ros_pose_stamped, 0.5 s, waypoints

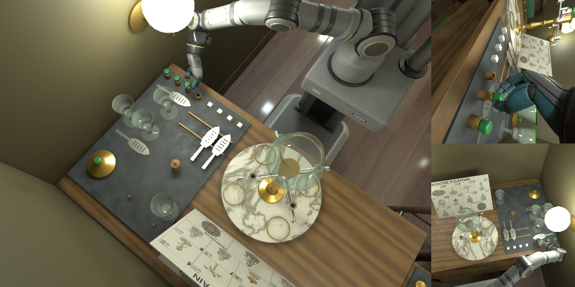R 371 -439 61, 50 -29 -82, 50 87 0, 14, tips 13 27 104, 20 53 105, 6 52 105. Base. Camera 779 0 1044, -27 -21 -94, -60 80 0
pose: {position: {x: 0.3712, y: -0.4390, z: 0.0611}, orientation: {x: 0.248, y: 0.921, z: -0.077, w: 0.291}}
gripper: {position: 0.0136}
thumb: {thumb_x: 0.0128, thumb_y: 0.0266, thumb_z: 0.1045}
index: {index_x: 0.0198, index_y: 0.0534, index_z: 0.1051}
middle: {middle_x: 0.0056, middle_y: 0.0523, middle_z: 0.1054}
base: {forward: 0.0000, left: 0.0000, turn_left: 0.000}

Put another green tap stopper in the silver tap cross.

pose: {position: {x: 0.3709, y: -0.4388, z: 0.0913}, orientation: {x: 0.248, y: 0.921, z: -0.077, w: 0.291}}
gripper: {position: 0.0000}
thumb: {thumb_x: 0.0146, thumb_y: 0.0434, thumb_z: 0.0993}
index: {index_x: 0.0192, index_y: 0.0454, index_z: 0.1032}
middle: {middle_x: 0.0051, middle_y: 0.0452, middle_z: 0.1023}
base: {forward: 0.0000, left: -0.0001, turn_left: 0.000}
